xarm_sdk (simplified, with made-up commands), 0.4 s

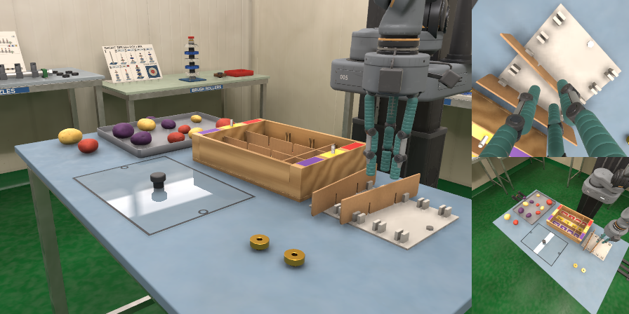R 437 280 84, 0 0 -100, 8 100 0, 31. Base. Camera 1079 649 336, -60 -74 -32, -77 63 0
arm.set_servo_cartesian([437.4, 280.4, 83.8, 179.8, 0.0, 175.2])
arm.set_gripper_position(204)
base.move(0.0, 0.0, 0.0)

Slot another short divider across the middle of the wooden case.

arm.set_servo_cartesian([437.7, 280.9, 43.4, 179.8, 0.0, 175.2])
base.move(0.0, -0.2, 0.0)
